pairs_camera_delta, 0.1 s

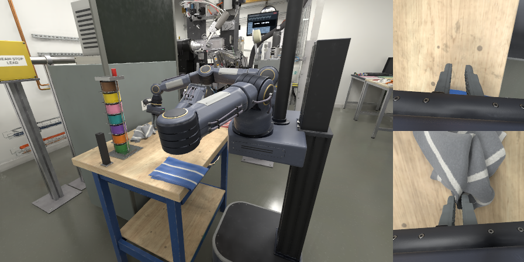R -268 -39 1154, -13 97 22, -87 -21 44, 11. L -25 27 840, -11 78 62, 87 38 -31, 22. Base. Camera 1247, -3 -93 -37

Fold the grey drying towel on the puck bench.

R: position x=+0 y=+0 z=+0 rotation rx=+0.1 ry=+0.0 rz=-0.1 grip=-11 | base forward=+0 left=+0 turn_left=+0.0
